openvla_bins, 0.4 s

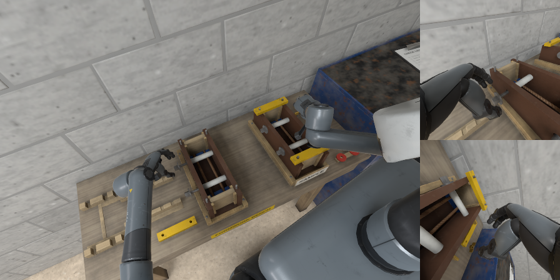R 387 -104 921, 57 19 80, -43 -76 49, 60, tips 17 9 123, 27 85 125, 6 85 125, -13 40 67. L -156 101 925, 55 30 78, 16 87 -46, 60, tips 17 -9 123, 27 -85 124, 6 -85 124, -13 -40 66. Base. Camera 931, -10 -57 -82

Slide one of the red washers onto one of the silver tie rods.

151 130 126 140 134 119 159 128 128 128 128 128 128 128 128 128 128 128 128 125 127 135 102 128 76 160 128 128 128 128 128 128 128 128 128 128 128 128 128 128 128
